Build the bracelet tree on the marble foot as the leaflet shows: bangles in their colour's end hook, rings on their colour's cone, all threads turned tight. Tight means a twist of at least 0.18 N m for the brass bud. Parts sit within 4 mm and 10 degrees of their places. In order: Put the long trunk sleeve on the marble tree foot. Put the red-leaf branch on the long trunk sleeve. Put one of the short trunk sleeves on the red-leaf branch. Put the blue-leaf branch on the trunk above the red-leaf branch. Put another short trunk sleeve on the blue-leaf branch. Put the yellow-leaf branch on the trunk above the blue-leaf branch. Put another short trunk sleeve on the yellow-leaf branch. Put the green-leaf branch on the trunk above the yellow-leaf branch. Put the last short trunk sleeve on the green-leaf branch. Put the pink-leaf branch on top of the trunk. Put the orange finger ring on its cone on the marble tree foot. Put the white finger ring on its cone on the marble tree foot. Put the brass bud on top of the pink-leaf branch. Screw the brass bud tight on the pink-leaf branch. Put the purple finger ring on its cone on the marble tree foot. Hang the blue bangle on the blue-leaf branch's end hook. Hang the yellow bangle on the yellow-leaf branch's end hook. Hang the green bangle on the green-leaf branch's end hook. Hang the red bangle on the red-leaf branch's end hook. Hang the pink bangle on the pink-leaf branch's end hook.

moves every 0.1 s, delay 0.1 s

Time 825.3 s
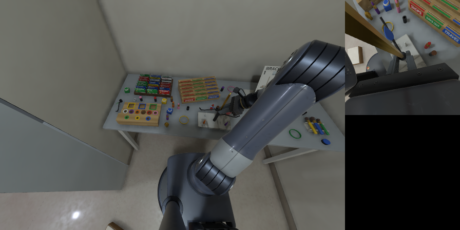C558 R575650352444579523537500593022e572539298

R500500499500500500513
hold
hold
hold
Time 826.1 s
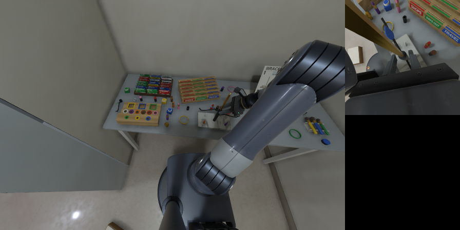C558 R577649352444579523537500593035e572538297

R539491497500511500500
R545500500500515500500
R545506502500517500500
R546509502500518500500
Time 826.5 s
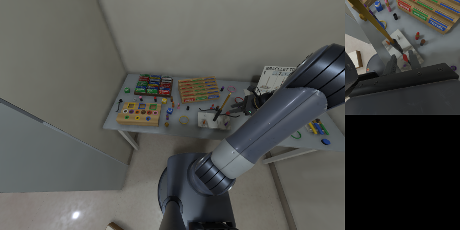C558 R592645351448579531551500586035e577539294

R546510502500518499500
R546510502500518499500
R547509502500518500500
R548509502500518500500
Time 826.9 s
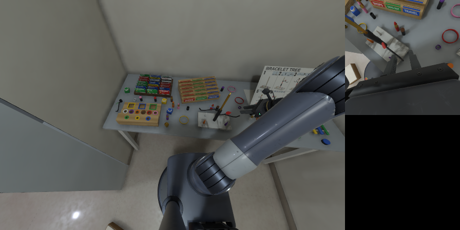C558 R613649352458579544572500569035e586544292

R546509502500518499503
R546510501500519499500
R547510501500519500500
R548509502500518500500
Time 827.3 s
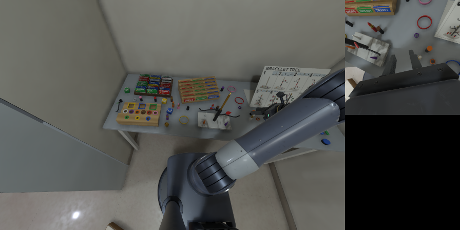C558 R634653352472580554589500546038e595550291

R548509501500518499500
R547509501500518499500
R547509501500519499500
R547509500500519499500
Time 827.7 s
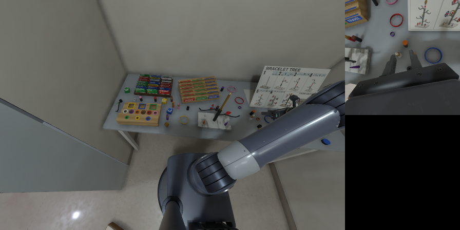C558 R658658353490580559599500517038e605560291

R547509500500518500500
R547509500500518500500
R548509500500518499500
R548509500500519499500
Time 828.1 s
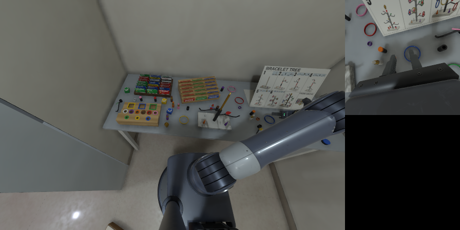C558 R679663353506580560599501489038e612570291

R547509500500519499500
R546508499500518499500
R542507499500516500503
R533506499500513500500
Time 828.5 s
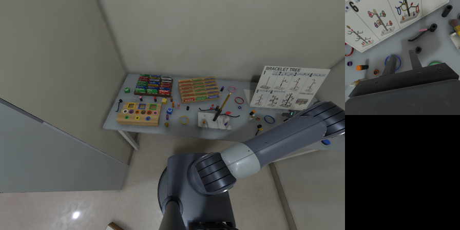C558 R700667353522580556593500462038e618583292

R523504499500510499500
R513501500500506499500
hold
R500500500
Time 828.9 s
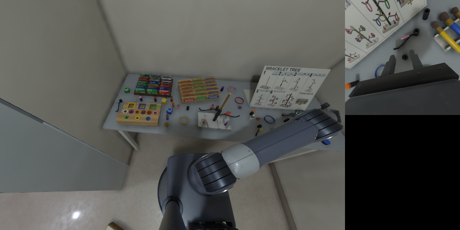C558 R709669352529580553587500451041e619589293

hold
hold
hold
R498508500
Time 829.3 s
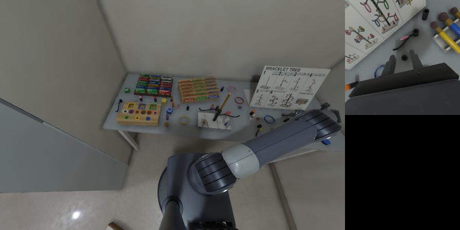C558 R709669353529580552587500451041e620589293

R498517500
R498521501
R499520500
R499520500
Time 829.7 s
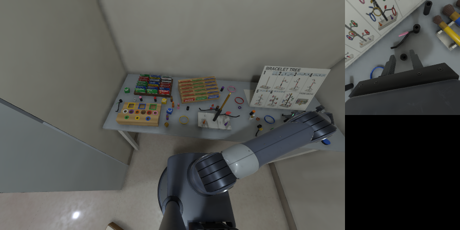C558 R709678353529580552587500451041e621594294

R499517500
R499510500
hold
hold
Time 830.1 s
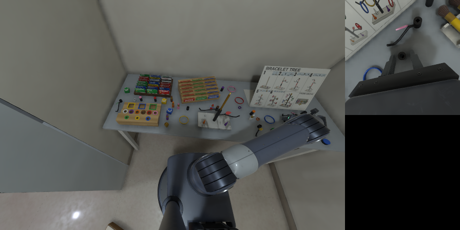C558 R709683353529580553587500451041e621598294

R499499499500500500474
hold
hold
hold
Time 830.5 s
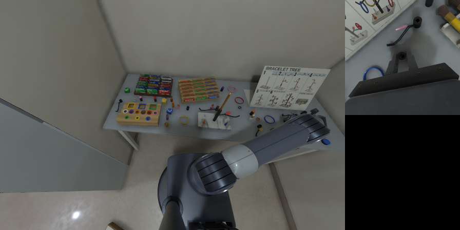C558 R709683353529580553587500451021e622598294

hold
hold
R499499500500500500494
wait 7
R499488500
R498475500500501499500
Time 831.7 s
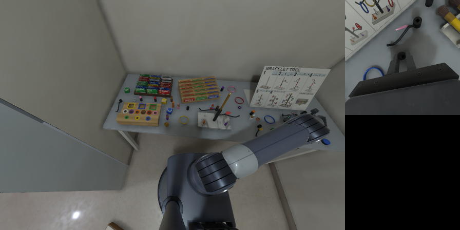C558 R709681353529580553587500451020e621597294

R491463499500503499500
R481458499500506500500
R469462500500510501500
R458469500500514501500
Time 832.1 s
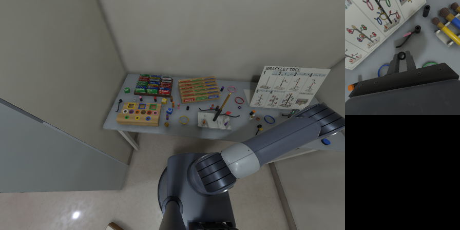C558 R701665353534580550582500443020e614576294

R454473500500516500500
R454475500500516500500
R453475499500516500500
R453475499499516500500
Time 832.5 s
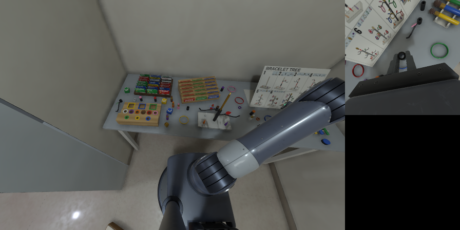C558 R684655353545579541568500427020e601559295

R454474499499516501500
R455475499500516501500
R455475499500516500500
R454475499500517500500
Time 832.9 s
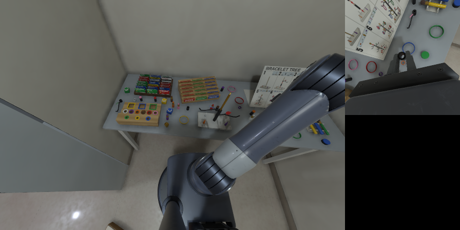C558 R664644353553580529549500413020e584544295

R453474498500517501500
R453474498500517500500
R454475498500517500500
R453475499500517500500
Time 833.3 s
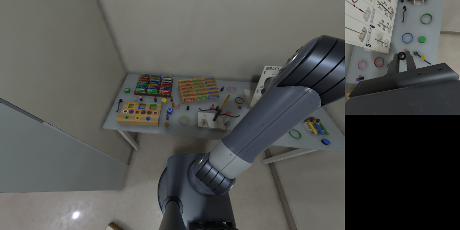C558 R641631352559579514523500403020e564533292

R453475499500517501500
R452474498500517501500
R453475498500517501500
R452475499500517501500
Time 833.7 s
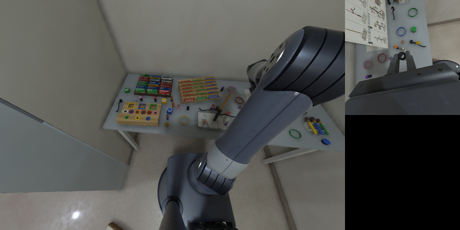C558 R620620352561579499498500400020e552529288

R452475499500517501500
R453475499500517501500
R452475499500517501500
R451475499499517501500
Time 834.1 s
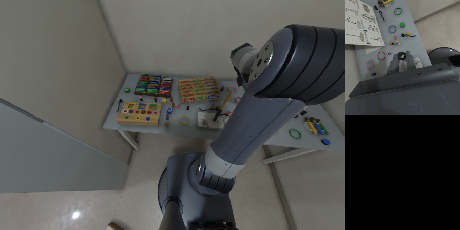C558 R601610352559579486476501403020e546528286

R452477499499516501500
R453479500500516501500
R465489500500512501500
R478500500499508501500
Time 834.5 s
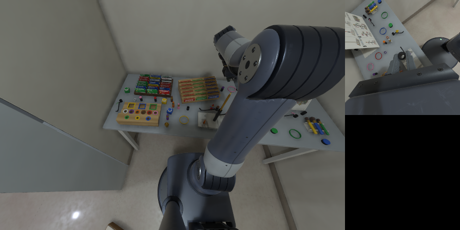C558 R580600351554579472453501412020e541528287

R489504499
R496502500500502501500
hold
R500500500
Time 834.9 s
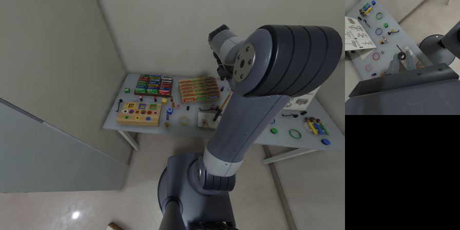C558 R577601351552580470449500414020e541528289

hold
hold
hold
hold
hold
R501500499
hold
R501500499
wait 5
R500506500
